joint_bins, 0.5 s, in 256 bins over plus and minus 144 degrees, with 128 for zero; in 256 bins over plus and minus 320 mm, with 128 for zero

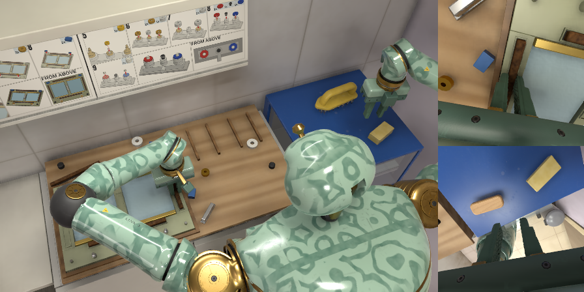R joints 131 76 -101 118 -121 130 11, 399 -367 1059, 0 0 -100, -25 -97 0, 28. L joints 118 48 -120 117 -111 83 -138, 451 224 894, 1 0 -100, 0 100 0, 11. Torso joints 267. Base. Camera -158 325 1938, 55 -21 -81, -35 -94 1

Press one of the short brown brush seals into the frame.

128 128 128 128 128 128 128 66 127 128 128 127 128 127 128 0 128 128 128 128
